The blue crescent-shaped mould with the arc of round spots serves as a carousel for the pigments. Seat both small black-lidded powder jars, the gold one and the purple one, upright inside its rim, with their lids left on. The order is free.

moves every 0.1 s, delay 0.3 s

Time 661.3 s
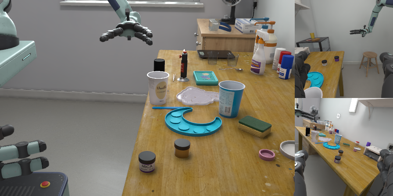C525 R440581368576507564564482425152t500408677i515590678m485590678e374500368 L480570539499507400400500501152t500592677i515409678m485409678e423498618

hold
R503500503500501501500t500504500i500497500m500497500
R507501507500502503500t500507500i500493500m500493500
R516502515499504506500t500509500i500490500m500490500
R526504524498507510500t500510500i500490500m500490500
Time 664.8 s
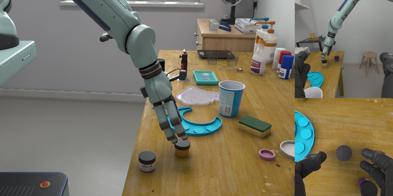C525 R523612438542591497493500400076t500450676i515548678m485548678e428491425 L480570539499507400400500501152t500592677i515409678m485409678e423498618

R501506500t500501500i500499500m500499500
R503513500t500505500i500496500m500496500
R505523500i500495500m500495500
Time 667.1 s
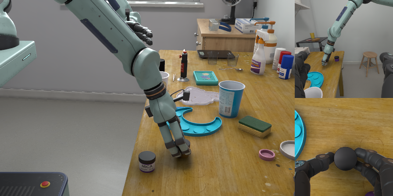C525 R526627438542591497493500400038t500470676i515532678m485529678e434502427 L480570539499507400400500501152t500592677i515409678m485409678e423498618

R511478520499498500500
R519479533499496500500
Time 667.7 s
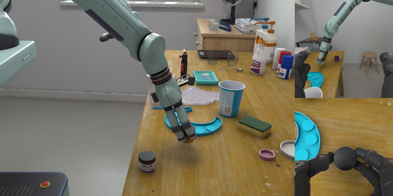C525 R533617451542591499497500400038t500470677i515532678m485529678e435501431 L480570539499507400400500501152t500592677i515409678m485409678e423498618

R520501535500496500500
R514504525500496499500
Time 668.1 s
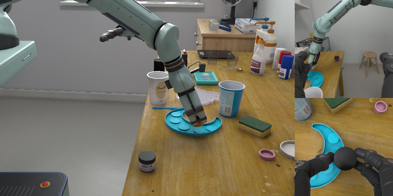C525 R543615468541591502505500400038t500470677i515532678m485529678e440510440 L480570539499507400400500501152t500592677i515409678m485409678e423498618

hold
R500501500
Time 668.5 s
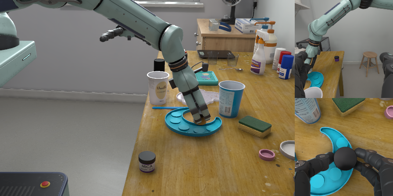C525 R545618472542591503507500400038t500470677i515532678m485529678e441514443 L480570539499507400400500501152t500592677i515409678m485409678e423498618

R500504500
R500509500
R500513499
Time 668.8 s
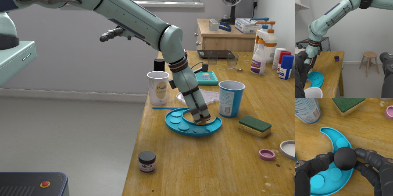C525 R545618472542591503507500400038t500470677i515532678m485529678e441514443 L480570539499507400400500501152t500592677i515409678m485409678e423498618

R500514499
R500512500
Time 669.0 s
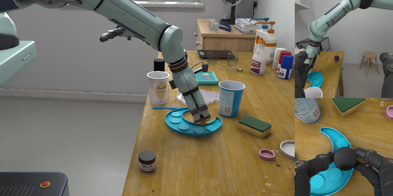C525 R545619472542591503507500400038t500470677i515532678m485529678e442515443 L480570539499507400400500501152t500592677i515409678m485409678e423498618

R500509501
R500506500
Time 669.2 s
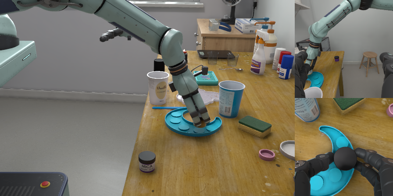C525 R545622472542591503507500400038t500470677i515532678m485529678e442517443 L480570539499507400400500501152t500592677i515409678m485409678e423498618

R500503499
R500501500
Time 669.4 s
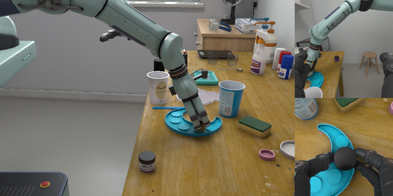C525 R545624472542591503507500400038t500470677i515532678m485529678e443518444 L480570539499507400400500501152t500592677i515409678m485409678e423498618

R500501500
hold
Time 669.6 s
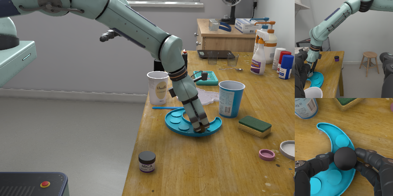C525 R545625472542591503507500400038t500470677i515532678m485529678e443519444 L480570539499507400400500501152t500592677i515409678m485409678e423498618

Rt500511497i500490498m500492498
Rm500491498
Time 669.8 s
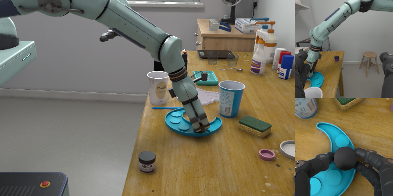C525 R545625472542591503507500400038t500469677i515532678m485529678e443519444 L480570539499507400400500501152t500592677i515409678m485409678e423498618

Rt500506499i500495499m500496499
Rt500499500i500501500m500501500
hold
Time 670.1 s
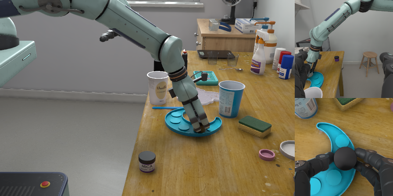C525 R545625472542591503507500400038t500470677i515532678m485529678e443519444 L480570539499507400400500501152t500592677i515409678m485409678e423498618

Ri500501500m500501500
Rt500500499i500501500m500501500
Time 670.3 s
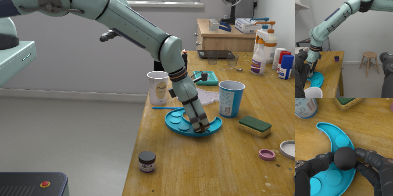C525 R545625472542591503507500400039t500469677i515532678m485529678e443519444 L480570539499507400400500501152t500592677i515409678m485409678e423498618

Rt500499500i500502500m500501500
Rt500495500i500505500m500505500
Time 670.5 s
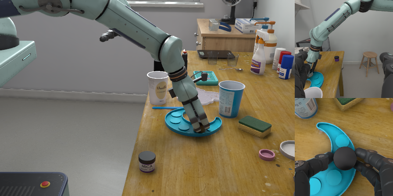C525 R545625472542591503507500400042t500467677i515533678m485530678e443519444 L480570539499507400400500501152t500592677i515409678m485409678e423498618

Rt500492500i500506500m500507500
Rt500494500i500504500
Rt500498500i500501500m500506500
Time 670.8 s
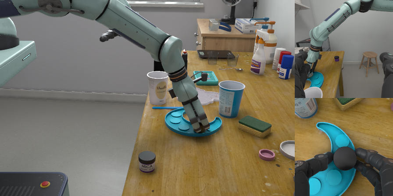C525 R545626472542591503507500400045t500466677i515535678m485532678e443519444 L480570539499507400400500501152t500592677i515409678m485409678e423498618

Rm500503500
Rm500501500
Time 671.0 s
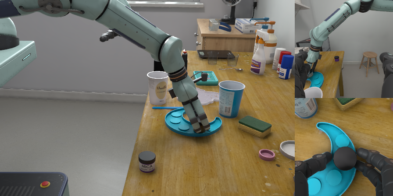C525 R545626472542591503507500400053t500461677i515538678m485535678e443519444 L480570539499507400400500501152t500592677i515409678m485409678e423498618

hold
hold
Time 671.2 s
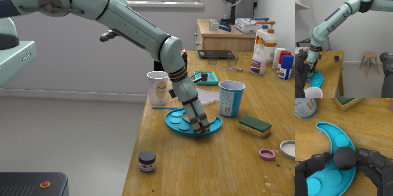C525 R545626472542591503507500400055t500461677i515539678m485538678e443519444 L480570539499507400400500501152t500592677i515409678m485409678e423498618

R500493500t500496500i500503500m500503500
R499485499t500493500i500507500m500507500e498488499
R494473494t500490500i500510500m500510500e494474496
R486466487500502501500i500507500e488464488
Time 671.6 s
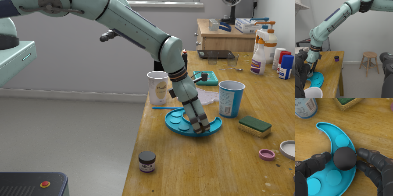C525 R545625472542591503507500400056t500460677i515539678m485539678e443518443 L480570539499507400400500501152t500592677i515409678m485409678e423498618

R475467476500504501500e483457480
R466474468500504501500e479455477
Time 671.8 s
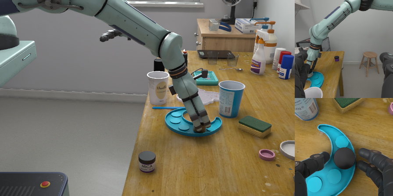C525 R544620471542590503507500400068t500454677i515544678m485544678e441513443 L480570539499507400400500501152t500592677i515409678m485409678e424498618

R461481462500505501500e476457477
R460485461500505501500e475461478
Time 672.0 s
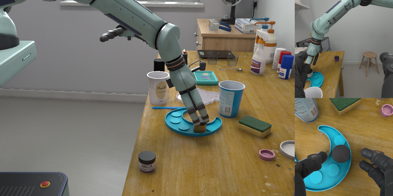C525 R539612467542591501504500400075t500451677i515548678m485548678e438504439 L480570539499507400400500501152t500592677i515409678m485409678e423498618

R460489461501505501500e475465480
R459492460501506501500e475469482
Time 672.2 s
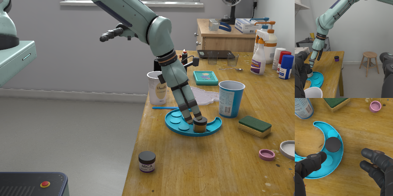C525 R531608459542591500501500400075t500450677i515548678m485548678e433495434 L480570539499507400400500501152t500592677i515409678m485409678e424498618

R459495459500506501500
R459498459500505502500
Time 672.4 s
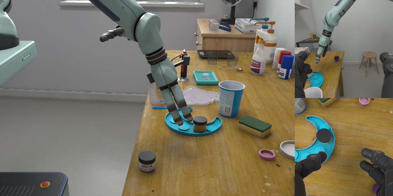C525 R523605451542591499497500400075t500450677i515548678m485548678e428487430 L480570539499507400400500501152t500592677i515409678m485409678e424498618

R461502460500505502500
R463507461500505501500
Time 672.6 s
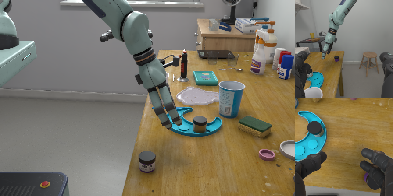C525 R515604442542591497493500400075t500450677i515548678m485548678e422481427 L480570539499507400400500501152t500592677i515409678m485409678e424498618

R470512467500504501500
R478515475500504501500
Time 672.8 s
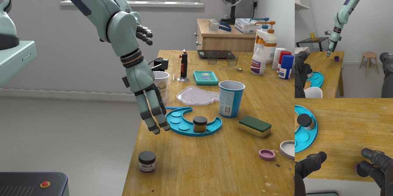C525 R506604433541591496489500401075t500450677i515548678m485548678e418477423 L480570539499507400400500501152t500592677i515409678m485409678e423498618

R489516485
R496512494
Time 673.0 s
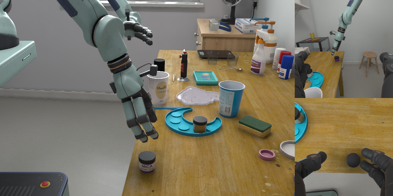C525 R500607426541591495486501401075t500450677i515548678m485548678e415475422 L480570539499507400400500501152t500592677i515409678m485409678e424498618

R500507498499501500500
hold
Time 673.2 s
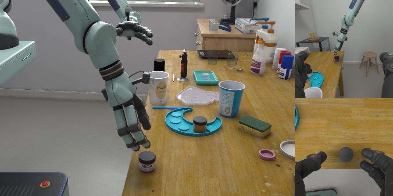C525 R497609423540591494484501401075t500450677i515548678m485548678e415475422 L480570539499507400400500501152t500592677i515409678m485409678e423498618

hold
hold
